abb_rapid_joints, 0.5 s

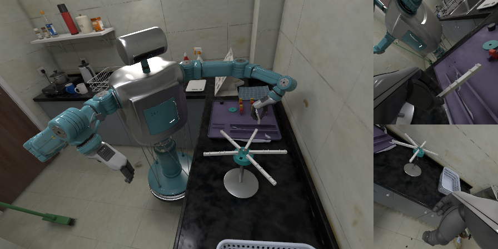R joints 101 61 -59 102 93 -97 13, 489 -309 312, -24 -9 -97, 84 47 -26, 52, tips 15 14 124, 21 80 125, 4 80 125. L joints 92 59 -81 62 117 -107 -120, 477 425 143, 2 0 -100, 60 80 1, 5, tips 15 -36 124, 24 -56 126, 7 -58 125. Torso joints 226. Base. Camera 939 -264 766, -69 36 -62, 55 82 -14
T_ROB_R: MoveAbsJ [100.7,61.5,-59.4,101.8,93.3,-97.3,12.6], vmax, fine, tool0;
T_ROB_R: g_MoveTo 51.8;
T_ROB_R: Set_thumb [15.0,13.5,124.1];
T_ROB_R: Set_index [21.1,80.2,125.3];
T_ROB_R: Set_middle [4.1,80.4,124.9];
T_ROB_L: MoveAbsJ [91.9,59.2,-81.4,62.2,117.0,-107.2,-120.5], vmax, fine, tool0;
T_ROB_L: g_MoveTo 5.4;
T_ROB_L: Set_thumb [15.2,-36.4,124.5];
T_ROB_L: Set_index [24.3,-56.1,126.1];
T_ROB_L: Set_middle [6.7,-57.5,125.4];
Set_torso [225.9];
Set_base [0.0,0.0,0.0];

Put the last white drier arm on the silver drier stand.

T_ROB_R: MoveAbsJ [100.9,61.5,-59.4,101.8,93.4,-97.4,12.7], vmax, fine, tool0;
T_ROB_R: g_MoveTo 51.9;
T_ROB_R: Set_thumb [14.8,13.7,124.0];
T_ROB_R: Set_index [21.1,79.9,125.0];
T_ROB_R: Set_middle [4.1,80.5,124.8];
T_ROB_L: MoveAbsJ [102.3,66.2,-76.7,75.2,123.3,-96.6,-77.5], vmax, fine, tool0;
T_ROB_L: g_MoveTo 0.0;
T_ROB_L: Set_thumb [16.5,-48.5,120.8];
T_ROB_L: Set_index [22.9,-50.1,124.0];
T_ROB_L: Set_middle [6.0,-52.8,123.5];
Set_torso [224.7];
